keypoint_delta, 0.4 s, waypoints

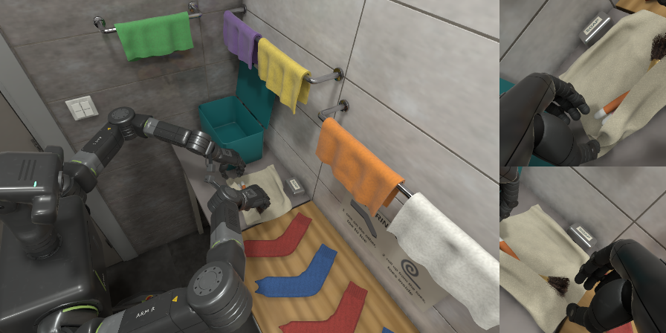R 9 813 584, 6 98 19, 75 -17 64, 26, tips 15 26 125, 21 67 125, 4 67 125, -13 67 121, -28 70 109. L -67 839 744, 0 100 5, -96 2 -29, 35, tips 15 -22 124, 21 -72 125, 4 -72 125, -13 -72 122, -28 -75 109. Base. Camera 1755, 0 73 69, 100 0 0

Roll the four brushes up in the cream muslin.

R500500500t500500500i500500500r500500500l500500500 L514545499476493491483504497t500501500i500499500m500499500r500499500l500499500
